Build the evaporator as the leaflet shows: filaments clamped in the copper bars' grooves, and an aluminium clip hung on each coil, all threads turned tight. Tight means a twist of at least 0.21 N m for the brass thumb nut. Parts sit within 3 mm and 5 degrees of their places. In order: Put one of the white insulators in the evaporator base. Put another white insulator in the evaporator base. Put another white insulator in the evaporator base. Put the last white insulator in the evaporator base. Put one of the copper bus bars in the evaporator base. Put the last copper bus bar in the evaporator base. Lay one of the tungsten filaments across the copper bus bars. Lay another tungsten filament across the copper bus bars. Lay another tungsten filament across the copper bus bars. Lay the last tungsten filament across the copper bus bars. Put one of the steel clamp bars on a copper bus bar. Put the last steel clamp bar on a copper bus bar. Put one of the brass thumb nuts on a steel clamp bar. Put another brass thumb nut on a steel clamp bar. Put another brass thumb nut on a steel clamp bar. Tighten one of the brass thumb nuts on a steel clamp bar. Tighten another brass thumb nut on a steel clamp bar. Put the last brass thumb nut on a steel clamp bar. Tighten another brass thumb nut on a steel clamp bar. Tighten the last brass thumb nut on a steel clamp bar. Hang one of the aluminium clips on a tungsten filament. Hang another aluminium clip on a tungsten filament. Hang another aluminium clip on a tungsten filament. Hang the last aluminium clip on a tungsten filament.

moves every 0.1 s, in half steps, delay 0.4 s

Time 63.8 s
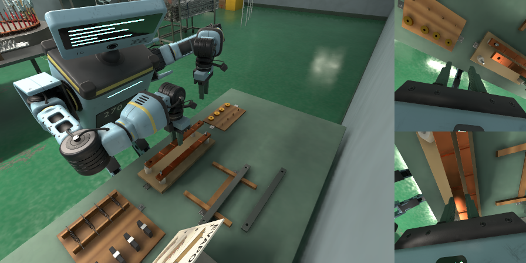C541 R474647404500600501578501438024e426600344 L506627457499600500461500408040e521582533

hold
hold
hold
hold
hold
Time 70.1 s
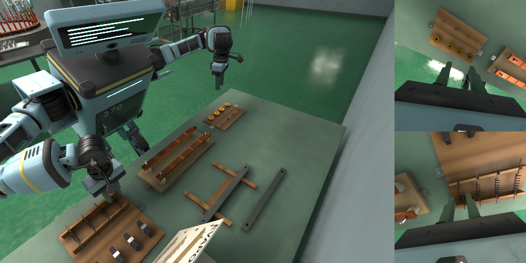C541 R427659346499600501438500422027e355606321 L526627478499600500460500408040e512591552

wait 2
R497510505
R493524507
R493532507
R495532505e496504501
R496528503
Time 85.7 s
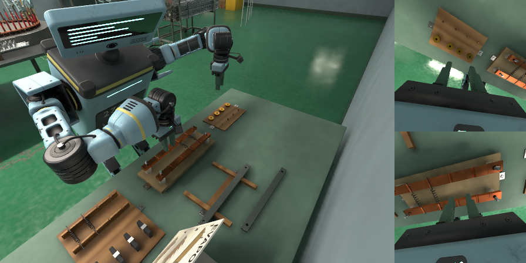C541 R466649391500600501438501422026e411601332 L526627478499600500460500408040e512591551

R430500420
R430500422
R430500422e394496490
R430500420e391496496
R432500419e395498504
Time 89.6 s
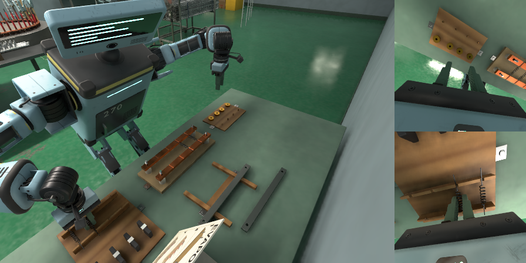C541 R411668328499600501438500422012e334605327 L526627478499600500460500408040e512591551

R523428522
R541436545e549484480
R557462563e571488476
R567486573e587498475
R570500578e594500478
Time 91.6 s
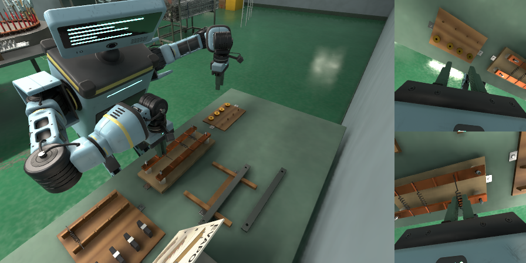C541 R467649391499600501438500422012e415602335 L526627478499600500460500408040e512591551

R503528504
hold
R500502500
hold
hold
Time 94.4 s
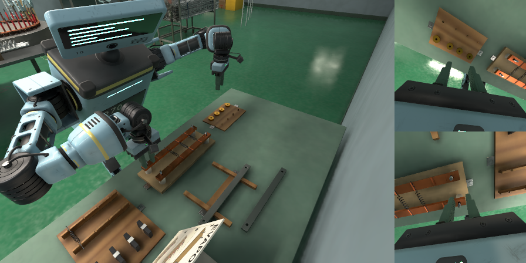C541 R449649370500600501438501422027e388602322 L526627478499600500460500408040e512591551

R425500415
R425500415
R427500416
R427500414
R427504416
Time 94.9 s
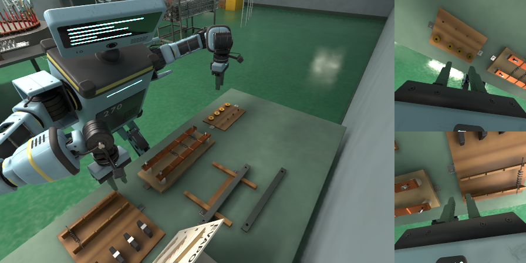C541 R431649350500600501438501422027e363602320 L526627478499600500460500408040e512591552

R430518420
R438532428
R456546451
R479548477
R495532493
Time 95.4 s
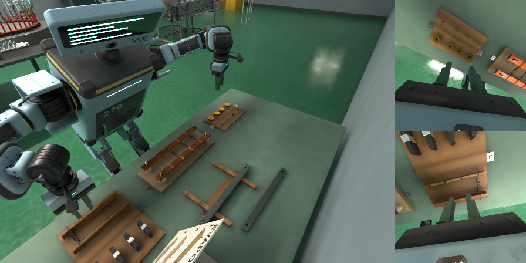C541 R411649327500600501438501422027e336602326 L526627478499600500460500408040e512591552

R500512498
hold
hold
hold
hold
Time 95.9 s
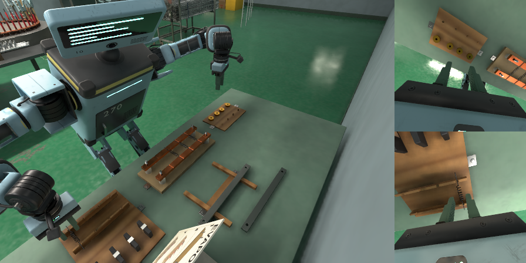C541 R403659318499600501438500422027e327602330 L526627478499600500460500408040e512591552

hold
R500512500
R500526500
R500532500
R500532500
R500528502
R500518502
R500508500
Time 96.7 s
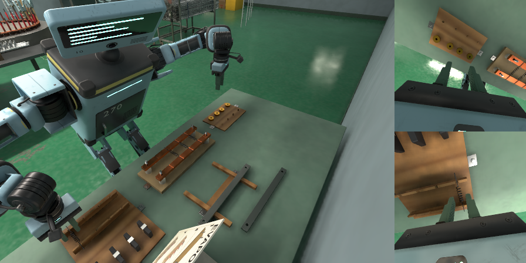C541 R403663318499600501438500422027e327603330 L526627478499600500460500408040e512591552

hold
hold
R500500500500500500483
hold
hold
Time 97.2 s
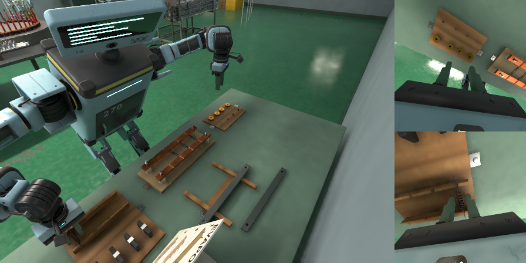C541 R403668318499600501438500422027e327604330 L526627478499600500460500408040e512591552

hold
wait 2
R500482500
R500460500
R502438502
R508424509
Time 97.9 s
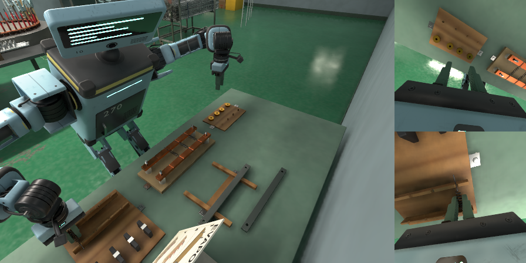C541 R403668318499600501438500422011e327604330 L526627478499600500460500408040e512591552

R528428531
R549444556e544492475
R565470573e568494471
R572488580e576496469
R575500583
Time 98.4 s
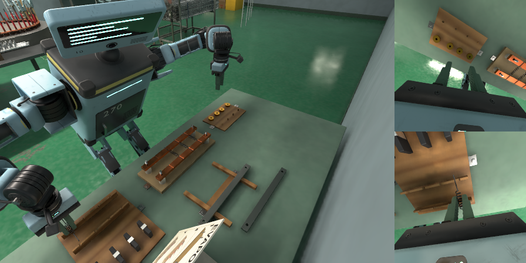C541 R404654319500600500437500422011e327602330 L526627478499600500460500408040e512591552

R575502583
R575504583
R575502583
R575502583e611498495
R575502583e613496503
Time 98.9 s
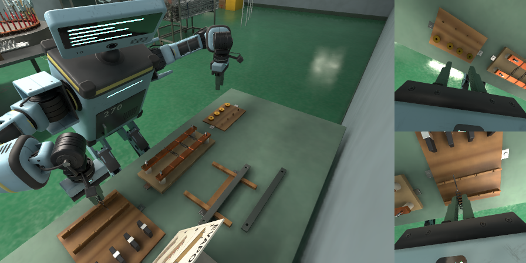C541 R422648340499600500438500422011e345601323 L526627478499600500460500408040e512591551

R577502583e614498511
R575502582e614500521
R575500582e612498530
R570502580
R562512570
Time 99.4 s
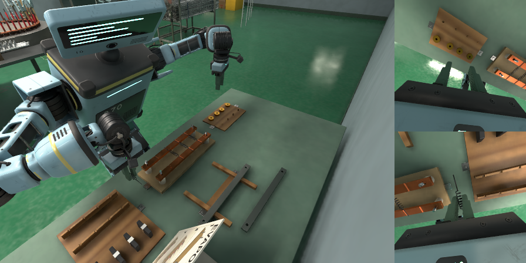C541 R445649365499600501438500422011e382602321 L526627478499600500460500408040e512591551

R549526554
R529538533
R513542514
R503530504
hold
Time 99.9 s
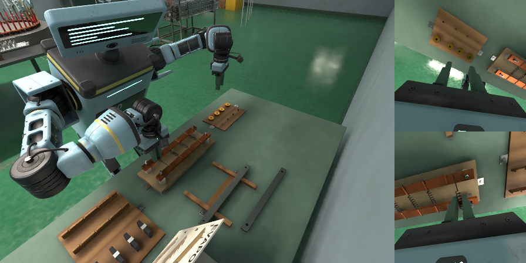C541 R462652384499600501438500422011e407603330 L526627478499600500460500408040e512591551

R500502500
hold
hold
hold
hold
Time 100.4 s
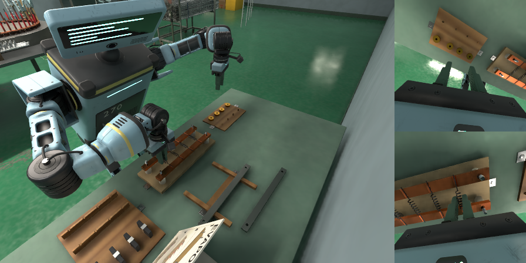C541 R463658386499600501438501422011e409607331 L526627478499600500460500408040e512591551

R500506500
R500514500
R500514500
R500510500500500500515
hold
R500502500
hold
R500498500
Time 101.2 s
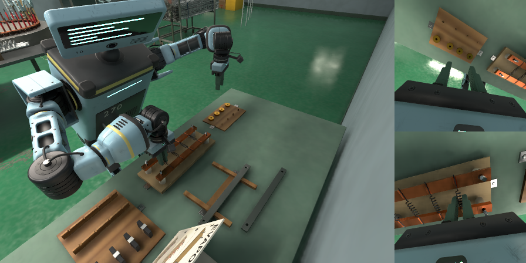C541 R463660386500600501438501422011e409608331 L526627478499600500460500408040e512591551

R500486500
R500472500
R500458502e502472498
R500452500e504466501
R500458500
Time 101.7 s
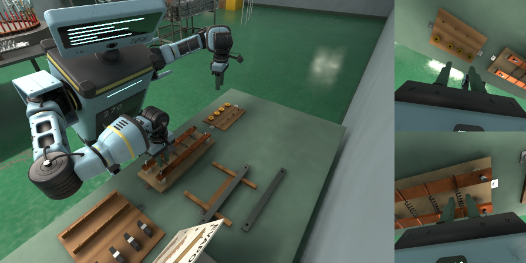C541 R463660386500600501438501422026e409608331 L526627478499600500460500408040e512591551

R500472500
R500488500
hold
hold
R500500500 B501500500
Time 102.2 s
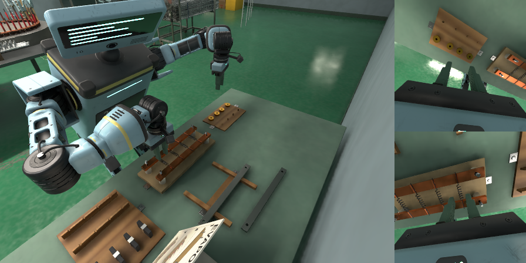C541 R464649386500600501438501422026e409601331 L526627478499600500460500408040e512591551

B508497500
B521491500
B535485500
B546481500
B551479500
B550479500
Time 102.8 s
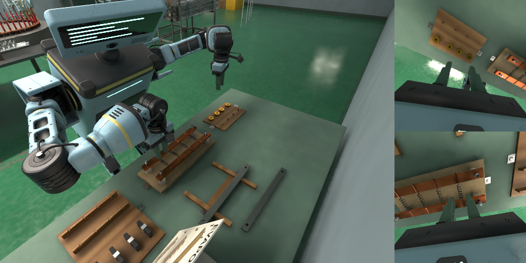C541 R465648384500600501438500422026e412601328 L527627475499600500461499408040e514591548

B544482500
B534486500
B519492500
hold
hold
